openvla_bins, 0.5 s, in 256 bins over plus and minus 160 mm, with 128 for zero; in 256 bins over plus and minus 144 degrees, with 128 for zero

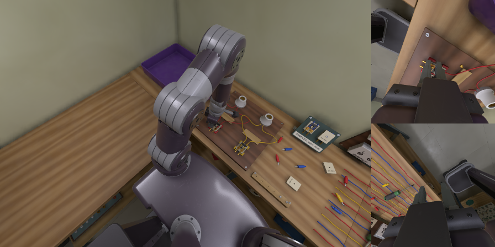R 546 511 370, 0 49 87, -95 28 -16, 40. L 139 2 807, 1 47 88, 43 -80 42, 14. Base. Camera 742, 0 -48 -88

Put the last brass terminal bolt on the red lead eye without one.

128 128 128 128 128 128 108 135 101 130 128 122 115 46 128 128 128
